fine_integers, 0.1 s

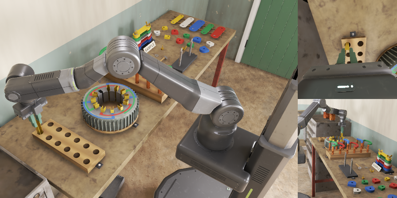R 661 392 92, 0 0 -100, 0 -100 0, 13. Base. Camera -65 776 891, 37 -64 -67, -84 -54 5
66140,39202,9224,31380,58,-27,1278,0,0,0

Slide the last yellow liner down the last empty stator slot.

66223,39158,10703,31379,55,-33,1015,0,10,2
